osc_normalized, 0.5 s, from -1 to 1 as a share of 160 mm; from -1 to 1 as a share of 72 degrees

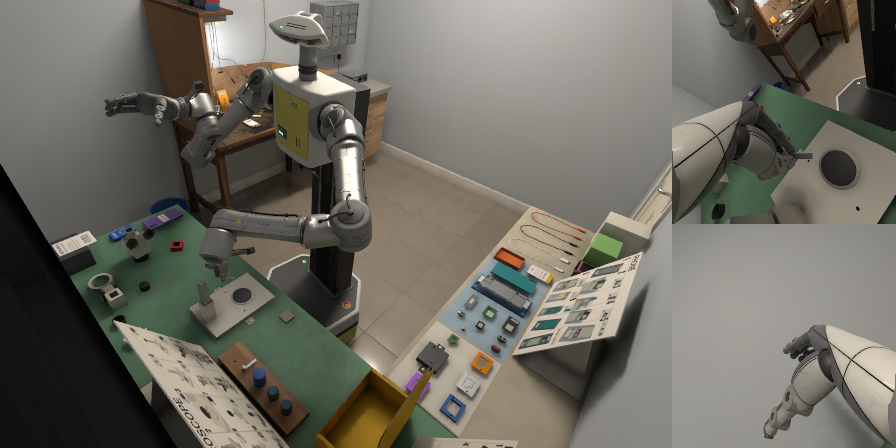R 613 -5 554, 66 75 4, 71 -65 27, 104, tips 9 -10 133, 25 112 135, 7 113 135, -11 113 131. L 546 253 116, 4 1 -100, 19 98 2, 2, tips 17 -41 133, 25 -57 135, 6 -61 135, -11 -47 60. Base. Camera 793 1043 956, -52 -59 -62, -78 62 7

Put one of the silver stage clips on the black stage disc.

[-0.003, 0.001, 0.001, 0.000, 0.000, 0.000, -1.00, 0.000, 0.000, 0.000, 0.000, 0.000, 0.000, 0.000, 0.000, 0.000, 0.000, 0.000, 0.000, -0.022, -0.056, -0.294, -0.006, 0.021, -0.028, 1.00, 0.000, -0.002, 0.006, 0.000, 0.000, 0.000, 0.000, 0.000, 0.000, 0.000, 0.000, 0.000, 0.000, 0.000, 0.000]
